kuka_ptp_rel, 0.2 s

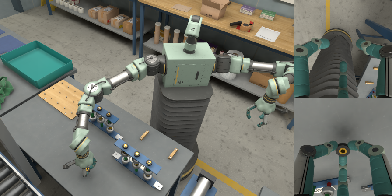R joints 79 65 -91 61 -117 93 -30, 494 -583 36, 0 0 -100, -100 2 0, 24, tips 0 -20 146, 17 9 146, -18 10 146. L joints 111 68 -94 123 -117 122 9, 377 330 238, 0 0 -100, 100 -9 0, 60, tips 0 37 146, 33 -19 146, -33 -19 147. Torso joints 350. Base. Camera 1084 -381 1136, -70 10 -70, 10 99 5

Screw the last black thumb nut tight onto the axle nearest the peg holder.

R: PTP_REL {A1 3.02, A2 7.60, A3 -0.99, A4 11.89, A5 -1.98, A6 2.62, A7 -7.79}
R: GRIP(9.4)
L: PTP_REL {A1 -0.04, A2 -0.03, A3 -0.03, A4 -0.11, A5 -0.01, A6 -0.03, A7 -0.07}
L: GRIP(59.8)
